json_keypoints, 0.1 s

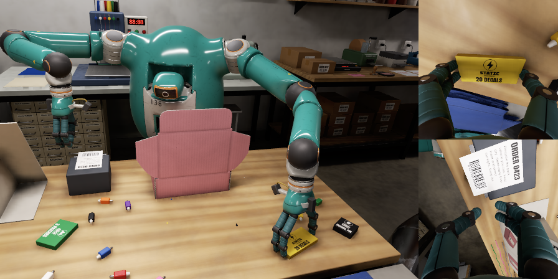R 379 -271 133, 3 0 -100, 99 14 3, 24, tips 0 -21 146, 12 20 147, -12 20 146. L 587 425 17, 13 8 -99, -64 76 -2, 106, tips 0 64 146, 12 -59 146, -12 -59 147. Base. Camera 1196 227 564, -90 -6 -43, -9 99 5
{"right": {"points": [375.8, -270.3, 253.1, 357.4, -273.9, 132.6, 400.5, -267.9, 133.8], "thumb": [0.0, -20.9, 145.7], "index": [11.5, 19.9, 146.6], "middle": [-11.5, 19.8, 146.5]}, "left": {"points": [571.0, 415.1, 135.2, 546.0, 473.4, 15.5, 627.2, 377.2, 17.9], "thumb": [0.0, 64.3, 145.6], "index": [11.5, -58.7, 146.3], "middle": [-11.5, -58.6, 146.9]}, "base": [0.0, 0.0, 0.000]}

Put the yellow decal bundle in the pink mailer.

{"right": {"points": [376.2, -270.0, 253.1, 357.6, -273.7, 132.6, 401.1, -267.6, 133.7], "thumb": [0.0, -20.5, 145.6], "index": [11.5, 19.6, 146.7], "middle": [-11.5, 19.5, 146.7]}, "left": {"points": [570.8, 415.3, 132.4, 550.8, 468.1, 12.9, 622.1, 383.3, 14.9], "thumb": [0.0, 53.2, 147.4], "index": [11.5, -48.5, 148.0], "middle": [-11.5, -51.4, 147.8]}}
